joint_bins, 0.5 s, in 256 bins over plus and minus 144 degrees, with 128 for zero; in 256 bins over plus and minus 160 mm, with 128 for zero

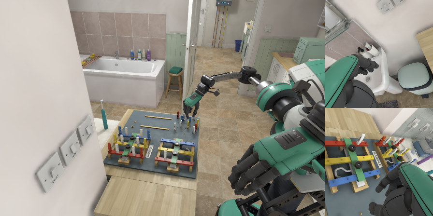R joints 44 93 -30 121 91 -58 7, 454 -323 182, 1 0 -100, 91 41 1, 11, tips 15 28 124, 15 65 125, 7 43 74, -10 40 66, -21 39 60. L joints 118 58 -55 86 -100 111 -157, 472 346 483, 0 0 -100, -100 0 0, 96, tips 15 12 123, 21 -106 124, 4 -106 125, -13 -107 122, -28 -104 102. Torso joints 251. Base. Camera 707 603 831, -8 -84 -53, -100 9 1

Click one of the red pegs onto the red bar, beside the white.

128 145 113 134 125 146 137 29 128 128 128 128 128 128 128 128 128 128 128 128 128 128 128 128 128 128 128 128 128 128 255 128 128 128 128 128 128 128 128 128 128 128 128 128 128 128 128 128 128 128
